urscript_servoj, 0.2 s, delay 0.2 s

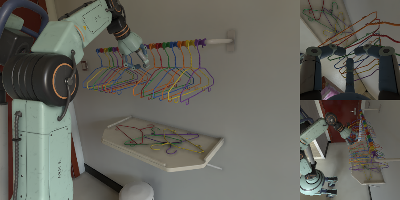R joints -25 -9 63 -21 80 75, 464 93 425, 61 -3 -79, 45 -81 37, 22, tips 0 -18 133, 17 9 133, -16 9 132. Torso joints 92. Base. Camera -122 -401 490, 75 60 -27, 61 -79 -7
servoj([-0.4398, -0.1629, 1.0976, -0.3637, 1.3972, 1.3032])
rq_move(216)
set_thumb([0.000, -0.018, 0.133])
set_index([0.017, 0.009, 0.133])
set_middle([-0.016, 0.009, 0.132])
set_torso([0.092])
set_base([0.000, 0.000, 0.0000])

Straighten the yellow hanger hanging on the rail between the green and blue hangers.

servoj([-0.4662, -0.1688, 1.1178, -0.3676, 1.3693, 0.7735])
rq_move(215)
set_index([0.016, 0.009, 0.132])
set_middle([-0.016, 0.010, 0.132])
